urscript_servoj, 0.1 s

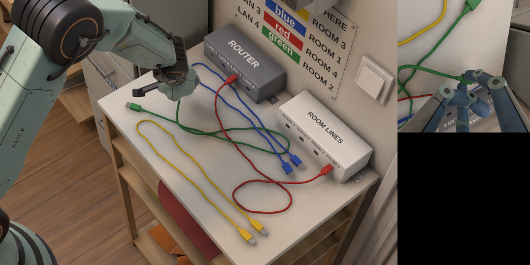R joints -22 32 108 41 18 -73, 485 271 62, 22 35 -91, 50 76 42, 21, tips 0 28 103, 12 3 147, -14 5 148. Torso joints 290. Base. Camera 156 -559 1149, 24 53 -82, 91 -42 0
servoj([-0.3888, 0.5608, 1.8810, 0.7185, 0.3087, -1.2704])
rq_move(217)
set_thumb([0.000, 0.028, 0.103])
set_index([0.012, 0.003, 0.147])
set_middle([-0.014, 0.005, 0.148])
set_torso([0.290])
set_base([0.000, 0.000, 0.0000])

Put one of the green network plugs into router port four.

servoj([-0.3831, 0.5686, 1.8679, 0.5821, 0.2394, -0.9606])
rq_move(244)
set_thumb([0.000, 0.028, 0.102])
set_index([0.000, 0.002, 0.142])
set_middle([-0.003, 0.003, 0.143])
